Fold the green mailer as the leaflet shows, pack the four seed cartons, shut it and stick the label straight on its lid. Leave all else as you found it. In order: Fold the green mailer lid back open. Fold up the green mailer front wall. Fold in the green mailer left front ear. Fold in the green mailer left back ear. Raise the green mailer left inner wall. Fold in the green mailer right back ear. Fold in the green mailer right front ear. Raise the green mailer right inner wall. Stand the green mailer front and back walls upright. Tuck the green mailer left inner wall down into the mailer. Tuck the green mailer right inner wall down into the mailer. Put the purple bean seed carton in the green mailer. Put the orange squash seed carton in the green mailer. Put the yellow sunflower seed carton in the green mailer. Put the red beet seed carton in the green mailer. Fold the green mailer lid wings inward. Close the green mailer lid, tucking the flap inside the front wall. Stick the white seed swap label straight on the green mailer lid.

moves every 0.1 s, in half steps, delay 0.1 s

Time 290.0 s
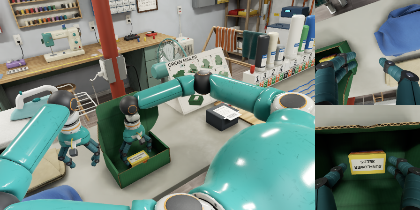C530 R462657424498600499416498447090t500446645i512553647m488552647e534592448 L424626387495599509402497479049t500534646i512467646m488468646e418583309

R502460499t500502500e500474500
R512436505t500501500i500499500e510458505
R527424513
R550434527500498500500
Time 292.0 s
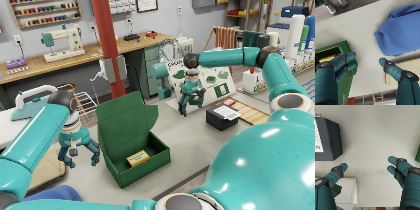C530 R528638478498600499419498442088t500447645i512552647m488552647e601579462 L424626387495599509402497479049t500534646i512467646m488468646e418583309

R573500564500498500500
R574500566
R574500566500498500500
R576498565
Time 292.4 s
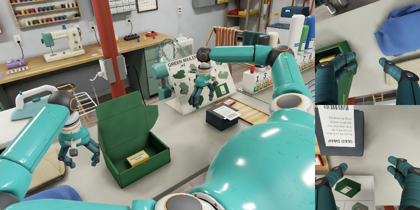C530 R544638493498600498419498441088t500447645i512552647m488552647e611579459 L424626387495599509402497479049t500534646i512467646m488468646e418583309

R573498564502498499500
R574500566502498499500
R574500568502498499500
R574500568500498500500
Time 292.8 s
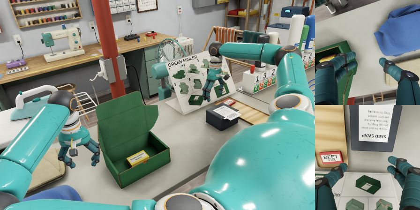C530 R561638507498600498420498440088t500447645i512552647m488552647e617579457 L424626387495599509402497479049t500534646i512467646m488468646e418583309

R573500564500498500500e498500501
R573502564502498499500e491498505
R571508562502498499500e487508506
R562534555
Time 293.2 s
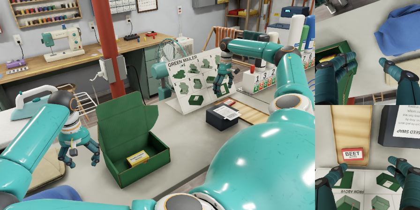C530 R577638522498600498421498438088t500447645i512552647m488552647e617579457 L424626387495599509402497479049t500534646i512467646m488468646e418583309

R554556547
R531540528
hold
R500500500
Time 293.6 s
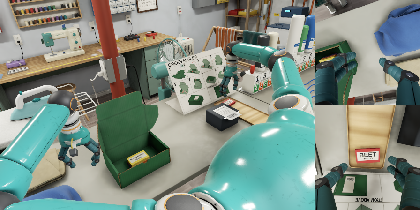C530 R587647530498600498422498438088t500447645i512552647m488552647e613584460 L424626387495599508402497479049t500534646i512467646m488468646e418583309

hold
R500506500t500502500i500498500m500498500
R501538502t500504500i500497500m500497500
R501568502t500502500i500498500m500498500
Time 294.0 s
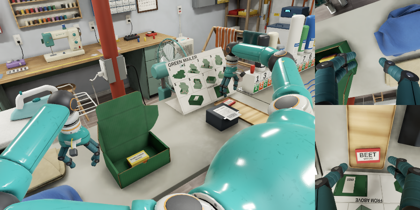C530 R587648530499600499422498438087t500448645i512551647m488552647e613585460 L424626387495599509402497479049t500534646i512467646m488468646e418583309

R502570501t500504500i500497500m500497500
R501554502t500498500i500500499m500500499
R500534500t500503500i500496500m500496500
R499520498t500499500i500501500m500501500
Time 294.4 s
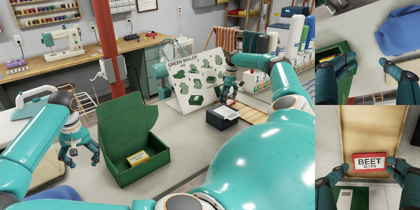C530 R587661530499600498422498438082t500450646i512549646m488549646e612590461 L424626387495599509402497479049t500534646i512467646m488468646e418583309

R500514500t500499500
R498514501
hold
Ri500502500
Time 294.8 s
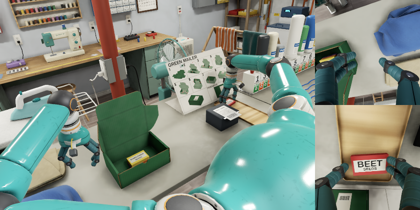C530 R587663530498600498422497438083t500449646i512549646m488550646e612591461 L424626386495599509402497479049t500534646i512467646m488468646e418583309

hold
Ri500500501
Rt500504500i500495500m500496500
Rt500512500i500488500m500488500
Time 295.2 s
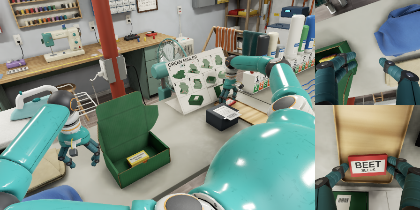C530 R587664530499600498422498438084t500449646i512551647m488550647e612592461 L424626387495599509402497479049t500534646i512467646m488468646e418583309

Rm500488500
R500500500t500501500i500500501m500499500
Rt500504500i500499500m500498500
Rt500509500i500496500m500496500
hold
Rt500510500i500492500m500492500
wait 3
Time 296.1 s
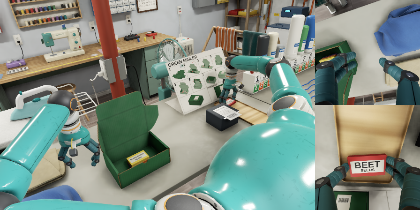C530 R587664530499600499422498438077t500452646i512547647m488547647e612592461 L424626387495599509402497479049t500534646i512467646m488468646e418583309

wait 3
R500498500
R500488500
R500478500
R500472500
R500472500
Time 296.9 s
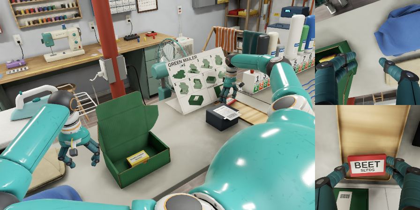C530 R587661530499600499422498438077t500452646i512547647m488547647e612591461 L424626387495599509402497479049t500534646i512467646m488468646e418583309

R502482499
hold
hold
hold
R495460497
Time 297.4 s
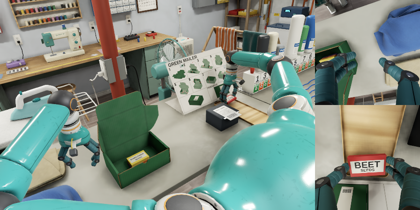C530 R587658530499600498422498438077t500452646i512547647m488547647e613589461 L424626387495599509402497479049t500534646i512467646m488468646e418583309

R489420493
R477410478e511458488
R460426464e515460487
R446452451
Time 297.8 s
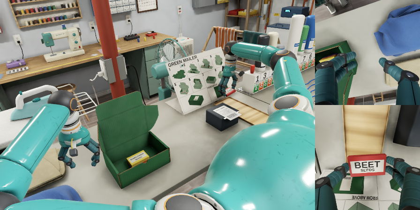C530 R583643527499600499422498438077t500452646i512547647m488547647e614583459 L424626387495600508402497479049t500534646i512467646m488468646e418584309

R435474444500502500500
R429492438
R425498437498502501500
R425500437
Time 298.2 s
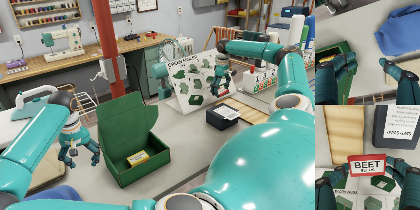C530 R568638514499600499421499439077t500452646i512547647m488547647e618579457 L424626387495600508402497479049t500534646i512467646m488468646e418583309

R425502437498502501500
R427502436
R427502436500502500500e478496509
R425500437e472496510
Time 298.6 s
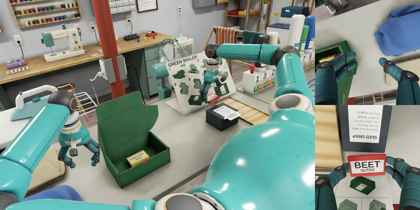C530 R552638500499600499420498440077t500452646i512547647m488547647e616579458 L424626387495599508402497479049t500534646i512467646m488468646e418583309

R425500437498502501500e468500512
R427502436
R427500438500502500500
R425500439500502500500
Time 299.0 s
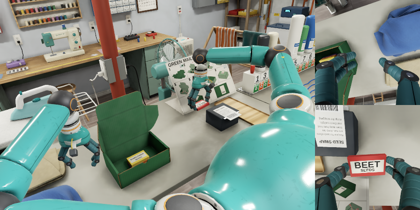C530 R536638486499600499419498441077t500452646i512547647m488547647e609579460 L424626387495600508402497479049t500534646i512467646m488468646e418584309

R425502437
R425500437498502501500e441500513
R427500436
R425500437500502500500
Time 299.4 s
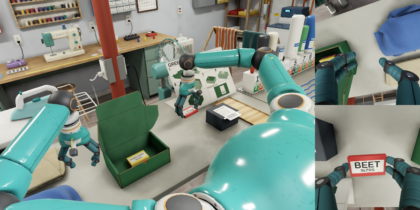C530 R519638472498600499418498443077t500452646i512547647m488547647e597580463 L424626387495599508402497479049t500534646i512467646m488468646e418583309

R425502439
R427500438500502500500
R427500436e424498496
R425500437501502502500
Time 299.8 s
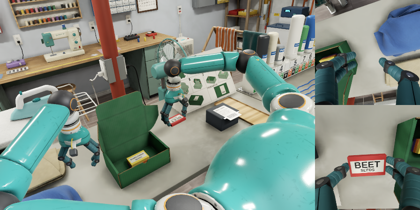C530 R503638458499600499417498444077t500452646i512547647m488547647e581582464 L424626387495600508402497479049t500534646i512467646m488468646e418583309

R423500437
R425500439500502500500
R425500437
R425500437500502500500e421498471
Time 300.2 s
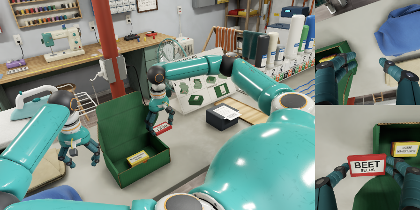C530 R486638443499600499417498445077t500452646i512547647m488547647e563582461 L424626387495599508402497479049t500534646i512467646m488468646e418583309

R425500437e416496464
R425506437501502502500e417502460
R429516442e427506459
R441536455e442520465
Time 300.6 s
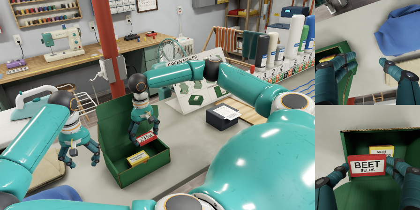C530 R470640429499600499416498446077t500452646i512547647m488547647e545582454 L424626387495599508402497479049t500534646i512467646m488468646e418584309

R455556469e452534472
R477556486e475532487
R493540498e491522497
R499526502e498514501
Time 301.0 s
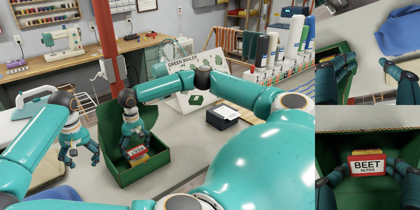C530 R462650424499600499416498446077t500452646i512547647m488547647e534587448 L424626387495600508402497479049t500534646i512467646m488468646e418584309

R500520500e498510501
hold
hold
hold
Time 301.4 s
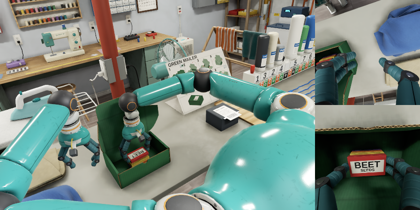C530 R462653424498600499416498446077t500452646i512547647m488547647e534590448 L424626387495599509402497479049t500534646i512467646m488468646e418584309

R502500499
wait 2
Rt500507500i500495500m500495500
Rt500502500i500498500m500498500
Rt500499500i500501500m500501500
Rt500498500i500502500m500502500
Rt500497500i500504500m500504500
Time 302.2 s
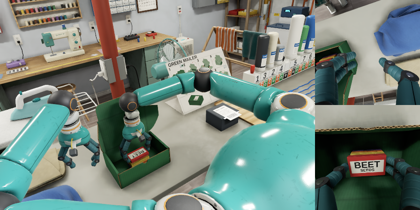C530 R462653424498600499416498446080t500451646i512548647m488548647e535590448 L424626387495599509402497479049t500534646i512467646m488468646e418584309

Rt500496500i500504500m500504500
Rt500496500i500504500m500504500
hold
hold
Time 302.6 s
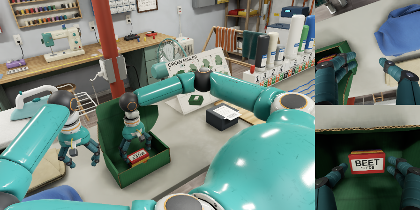C530 R462653424498600499416498446089t500446646i512552647m488552647e535590448 L424626387495599509402497479049t500534646i512467646m488468646e418584309

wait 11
R500498500
R500482500
R502462501t500506500i500497500m500496500
R514448506t500514500i500489500m500488500
R527444515
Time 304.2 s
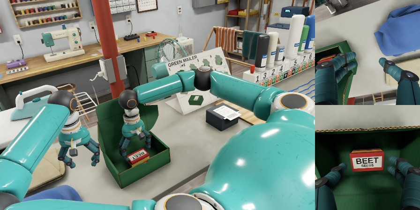C530 R462649424498600499416498446088t500447646i512552647m488552647e535588448 L424626387495599509402497479049t500534646i512467646m488468646e418584309

R540452522i500489500m500488500
R547466519i500489500m500489500
R547476517504492499500t500502500i500495500m500495500
R544484514509484502500t500504500i500495500m500495500e539478518
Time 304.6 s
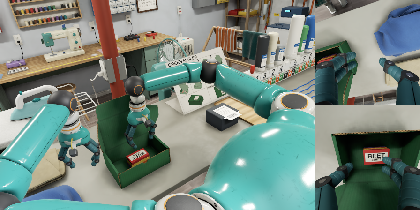C530 R470639428498600499416497446062t500459646i512539647m488538647e543583453 L424626387495599509402497479049t500534646i512467646m488468646e418584309

R541486511511482503500t500505500i500497500
R543486510511482503500t500505500m500498500
R543486510511482503500t500503499i500497499m500497499
R543484510511482503500t500506499i500494499m500495499
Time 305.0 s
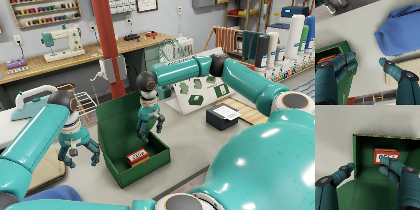C530 R479636430495600506424500436053t500464646i512534647m488533647e551579457 L424626387495599509402497479049t500534646i512467646m488468646e418583309

R543486510511480501500t500501500i500499500m500501500
R543486510511480501500i500501500m500502500
R541486513511482503500
R541486513511482503500m500501500
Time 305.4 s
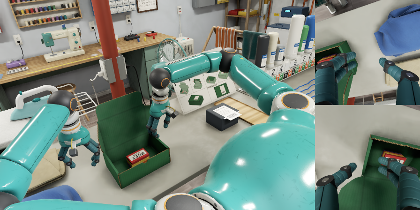C530 R489632433492599514434505425048t500467646i512532647m488532646e561576460 L424626387495599509402497479049t500534646i512467646m488468646e418583309

R543486510511482503500
R538486509511482503500
R525492507
hold
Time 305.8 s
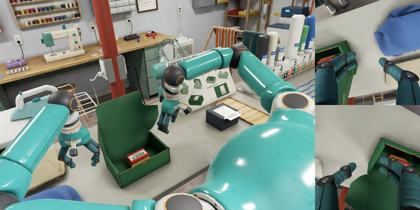C530 R498629436486597521444510418050t500466646i512533646m488533646e571574462 L424626387495599509402497479049t500534646i512467646m488468646e418583309

hold
hold
hold
hold
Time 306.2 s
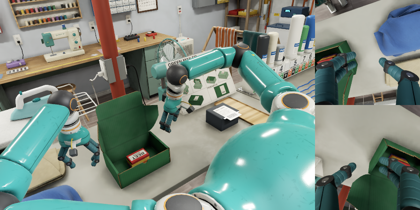C530 R499629436486597522445511417050t500466646i512533646m488533646e572574462 L424626387495599508402497479049t500534646i512467646m488468646e418583309

B497504497
R500500500500498500500 B493511492
B489518487
B485524483
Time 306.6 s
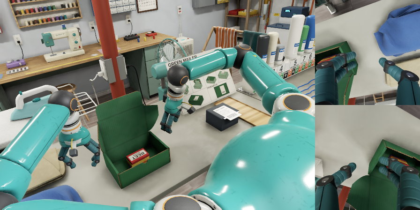C530 R500629434486597521445510417050t500466646i512533646m488533646e573574459 L424626386495600508402496480049t500534646i512467646m488468646e417583309

B481528479
B479532476
B478534475
B478533475
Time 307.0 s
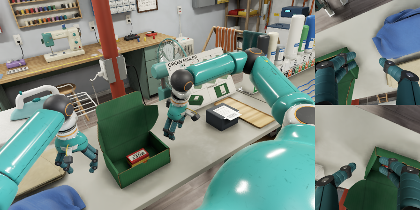C530 R502629422488597523439511421050t500466646i512533646m488533646e577574444 L424626379495599509401496487049t500534646i512467646m488468646e412583303

B480531476
B482528479
B485523483
B489517487
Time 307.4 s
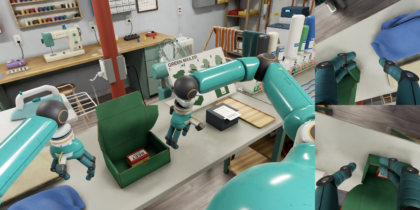C530 R505629410489597523434511426050t500466646i512533646m488533646e581574426 L423626373496599509400497494049t500534646i512467646m488468646e406583298

B493510492
hold
hold
hold
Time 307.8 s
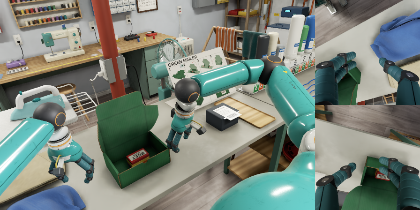C530 R505629407490597524432511427050t500466646i512533646m488533646e582574420 L423626371496599509400497496049t500534646i512467646m488468646e404583296

hold
hold
hold
R500500500
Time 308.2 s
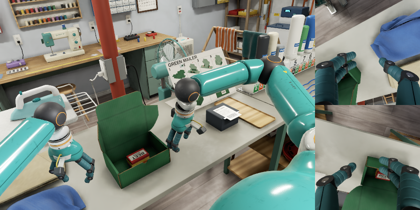C530 R505629407490597524432511427050t500466646i512533646m488533646e582574420 L423626371496599509400497496049t500534646i512467646m488468646e404583296

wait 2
R488490529506488498500 L510488535510498505500
R476482559512474497500 L523476570518496511500
R472478573513468496500 L529472585522494512500
R471478571513468496500 L528474586522494512500
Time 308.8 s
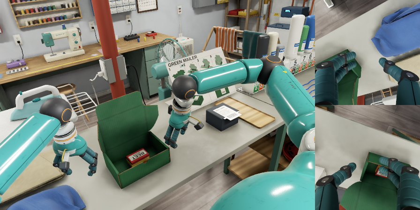C530 R502627413489596527440515422050t500466646i512533646m488533646e581574420 L425624379492598516400493494049t500534646i512467646m488468646e405583301

R471476569513470496500 L527474584522494512500
R471478569513470496500e491494498 L526474582522494512500
R471478569513470496500e493492498 L526474582522496512500
R471476571513468496500 L525476578522496512500
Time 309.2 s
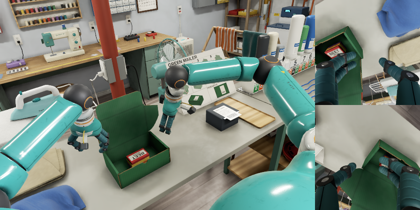C530 R496622429485593533460525412050t500466646i512533646m488533646e579573420 L431618398482593531402485488050t500534646i512467646m488468646e411582314

R471478571513468496500 L517484549515498508500
R471478569514470498500
R470478567514470498500
R473478564513470496500
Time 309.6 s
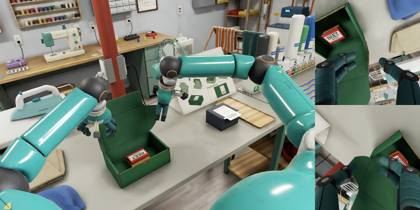C530 R489617445480590538482534408050t500466646i512533646m488533646e576573420 L434614409476588540403481484050t500534646i512467646m488468646e415581321

R485488540508482498500
hold
hold
R501500498502500499500
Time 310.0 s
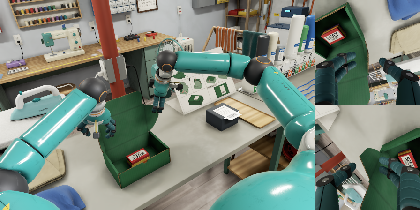C530 R486614454476589540496540408050t500466646i512533646m488533646e573574420 L434614409476588540403481484050t500534646i512467646m488468646e415581321

R500500500
R499502502 L501504502
R497516509 L496516507500498500500
R492530515499500502500 L493530511
